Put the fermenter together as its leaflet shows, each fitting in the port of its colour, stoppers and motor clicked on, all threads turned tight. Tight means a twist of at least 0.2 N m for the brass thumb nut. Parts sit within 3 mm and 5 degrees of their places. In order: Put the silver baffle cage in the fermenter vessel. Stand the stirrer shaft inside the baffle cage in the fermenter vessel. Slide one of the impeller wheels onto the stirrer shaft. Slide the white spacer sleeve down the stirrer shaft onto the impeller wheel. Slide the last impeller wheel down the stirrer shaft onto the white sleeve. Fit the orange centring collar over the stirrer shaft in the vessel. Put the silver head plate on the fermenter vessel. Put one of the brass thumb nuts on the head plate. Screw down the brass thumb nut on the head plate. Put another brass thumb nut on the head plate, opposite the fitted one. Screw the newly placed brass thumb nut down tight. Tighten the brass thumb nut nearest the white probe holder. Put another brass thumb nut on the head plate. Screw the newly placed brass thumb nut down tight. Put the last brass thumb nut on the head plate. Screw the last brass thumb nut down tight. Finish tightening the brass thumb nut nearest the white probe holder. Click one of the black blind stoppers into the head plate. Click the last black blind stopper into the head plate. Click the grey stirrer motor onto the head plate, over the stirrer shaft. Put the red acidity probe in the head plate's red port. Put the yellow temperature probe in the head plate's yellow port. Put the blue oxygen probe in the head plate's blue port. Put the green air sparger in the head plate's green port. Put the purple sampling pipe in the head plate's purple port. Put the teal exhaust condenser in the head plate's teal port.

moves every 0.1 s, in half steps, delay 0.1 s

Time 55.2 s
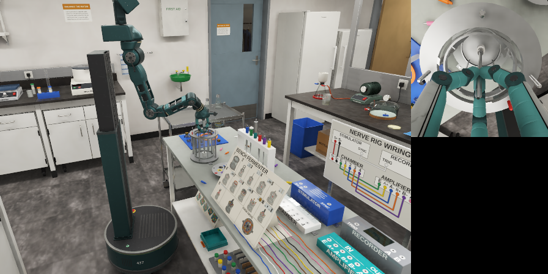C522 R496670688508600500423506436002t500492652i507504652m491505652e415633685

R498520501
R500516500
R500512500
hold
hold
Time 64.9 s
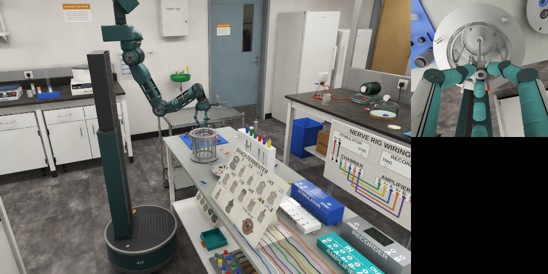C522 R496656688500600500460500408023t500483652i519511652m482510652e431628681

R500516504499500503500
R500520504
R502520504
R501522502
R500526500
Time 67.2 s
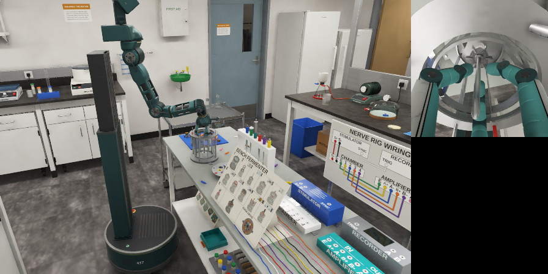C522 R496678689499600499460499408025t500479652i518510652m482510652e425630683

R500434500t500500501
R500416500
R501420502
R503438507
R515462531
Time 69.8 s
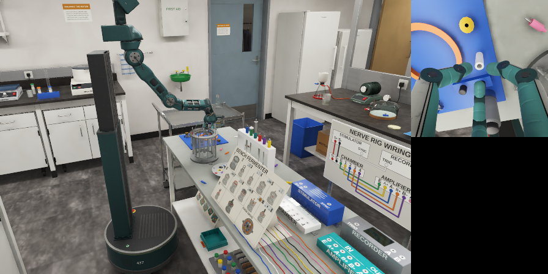C522 R508695743500600500459500409026t500479653i518510652m481511653e441621704

R500524500500510500500
R501530502
R500530500500504500500
R500524500
R500514500
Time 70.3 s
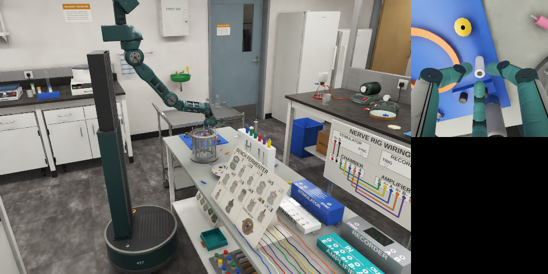C522 R508702743499600500454500411026t500479653i518510652m481511653e443619705

R500506500
hold
hold
Rt500504499i498499500m503499500
Rt500506499i496498500m504497500
Rt500506500
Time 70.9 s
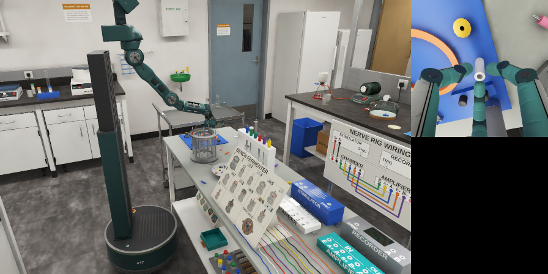C522 R508703743500600500454500411021t500482652i517510652m483510653e443619705

Rt500505500i496498500m505497500
Rt500505500i496498500m505497500
Rt500505500i496498500m505497500
Rt500501499i499499499m502499499
Rt500505497i493496496m508496495
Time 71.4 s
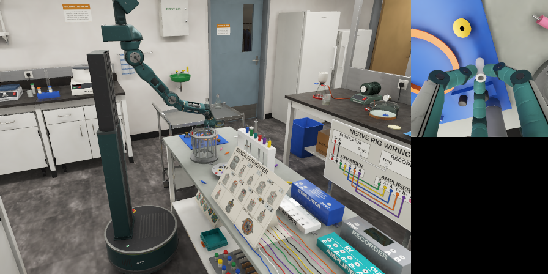C522 R508703743500600500454500411012t500487653i514508653m487507654e443619705

Rt500510494i487492492m514492491
Rt500513493i484491490m516491489
R500498500m515491491
R500482500
R502466499t500511494
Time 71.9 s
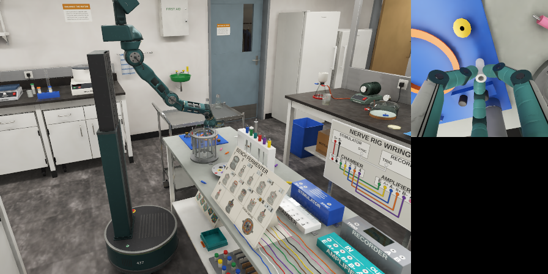C522 R508701743500600500454500411010t500488652i512507652m488507652e442619705

R506452495
R511442486
R519432471
R528426456500500500500
R527422445
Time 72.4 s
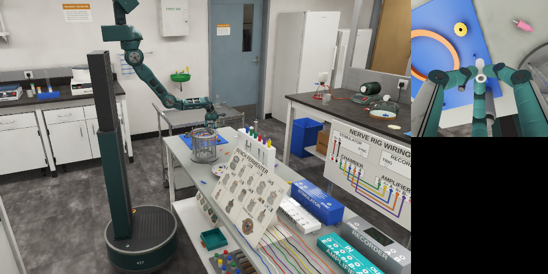C522 R512685737500600500454500411010t500488651i512507652m488507652e441621701

R522422439
R516422435
R510424431
R499430428
R491434425
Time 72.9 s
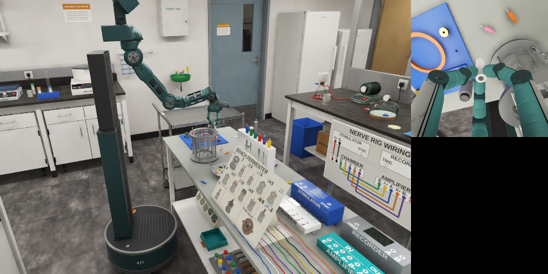C522 R515665719501600501454501411010t500488651i512507652m488507652e443621694

R479438423
R470444421
R458450420
R449456425
R443464432
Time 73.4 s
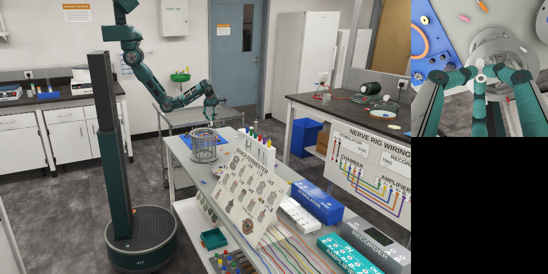C522 R506650698501600500454501411010t500488651i512507652m488507652e439624685

R443474441
R454488458
R468500475
R487510491
R497514499
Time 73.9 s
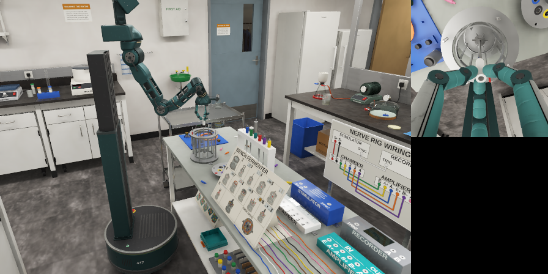C522 R496647689501600500454501411010t500488651i512507652m488507652e433627681

R500512500
hold
hold
hold
R502508504497500504500
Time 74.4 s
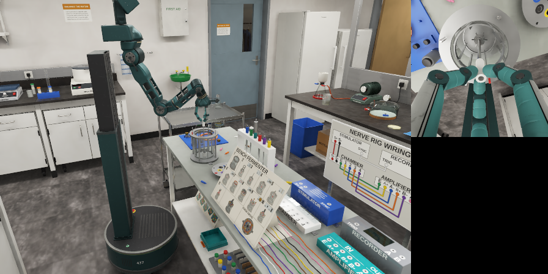C522 R496649688500600500454500411010t500488651i512507652m488507652e433627681

R503516505494500505500
R503520505
R501520502496500502500
R500522500
R500526500500500500500
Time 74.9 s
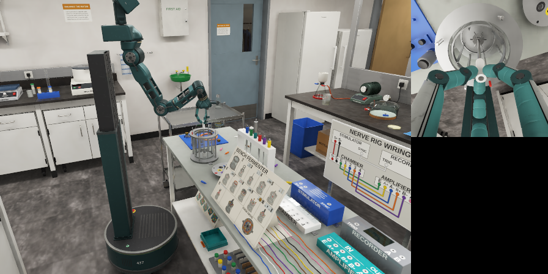C522 R496654689497600496454495411010t500488651i512507652m488507652e432627682

R500534500
R500546500
R500562500
R500574500
R500578500
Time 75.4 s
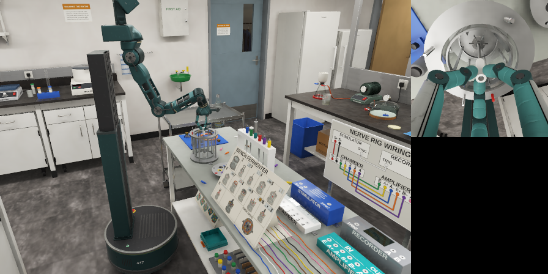C522 R496668689497600497454496411010t500488651i512507652m488507652e427629683

R500574500
R500554500i485491491m515493491
R500534500i485491491m515493491
R500518500m515493491
Ri485490491m515493492
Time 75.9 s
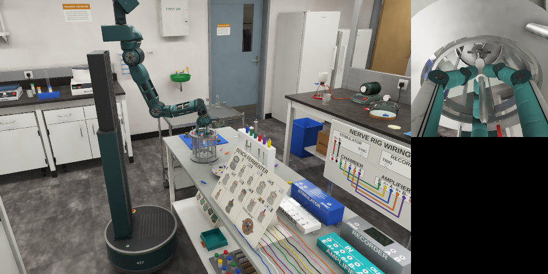C522 R496681689497600497454496411010t500488651i512507652m488507652e425630683

Rm515493492
Rm515493491
Rm516493491
Rt500506497i491495495m509496495
Rt500501500i499499500m501500500
R500498500t500499500i501500500m499500500
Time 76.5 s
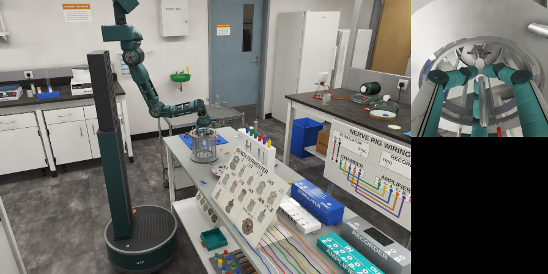C522 R496681689497600497454496411011t500488652i513507652m488507652e425630683

Rt500499500i501501500m499501500
Rt500498499i501501499m499501499
Rt500498499i502501499m498501499
Rt500497500i502501500m498501500
Rt500497500
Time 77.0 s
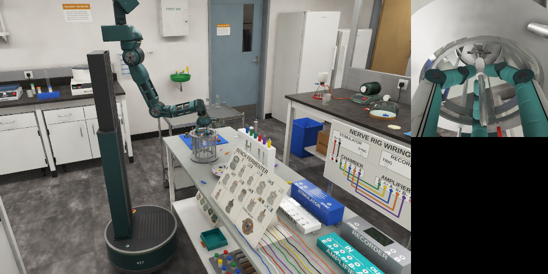C522 R496681689497600497454496411017t500485651i515509651m485508652e425630683

Rt500497501m498501501
hold
R500492500t500498501
R500474500
R500450500
R500424500
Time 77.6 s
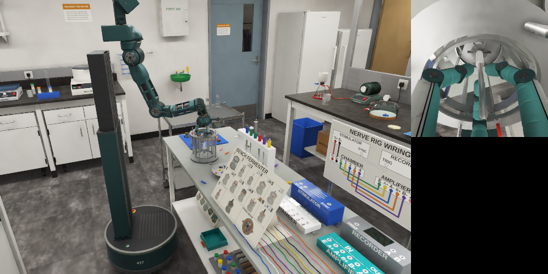C522 R496677689497600497454496411021t500481652i516509652m484509652e425630683

R498416501
R498426501
R494448512501496502500
R488468530501490502500
R481484553500484500500
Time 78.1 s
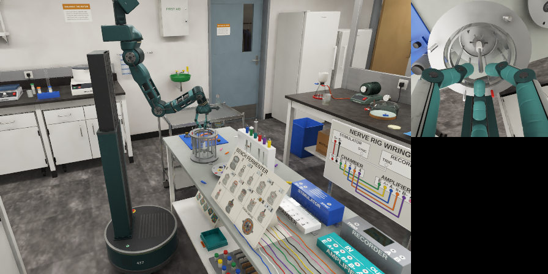C522 R495659691497600497456496410021t500481653i516509652m484509652e429628684

R470494576500478500500
R463500590502472499500
R461504596502470499500
R462506598502470499500
R462510598503470501500
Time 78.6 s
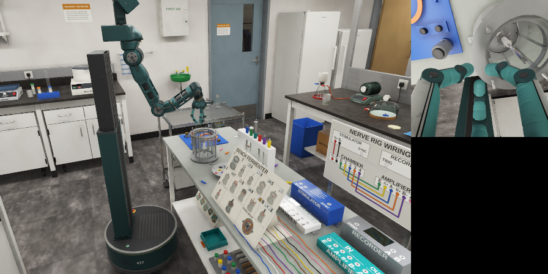C522 R487658713499600497478497403021t500481653i516509652m484509652e425630691

R461516596503470501500
R462520593503470501500
R462524593503472501500
R462528593503472501500
R464532592504472498500
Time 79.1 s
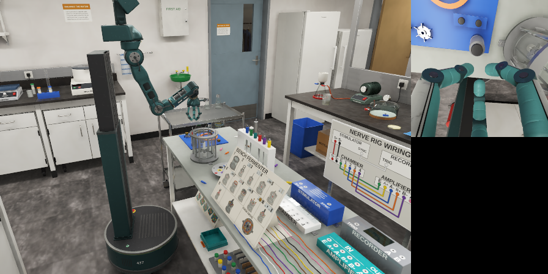C522 R476664738499600497505497400021t500481653i516509652m484509652e421631699

R465536590504472498500
R465540590504474500500
R466542587503476501500
R467542584503478501500
R471542578504480498500
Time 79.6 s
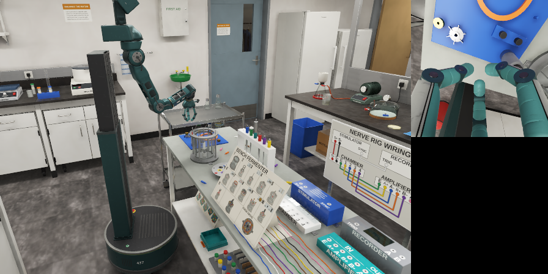C522 R467674762500600498529499404021t500481653i516509652m484509652e421629707

R476540562504484498500
R485532538503490501500
R492520519
hold
R500502500
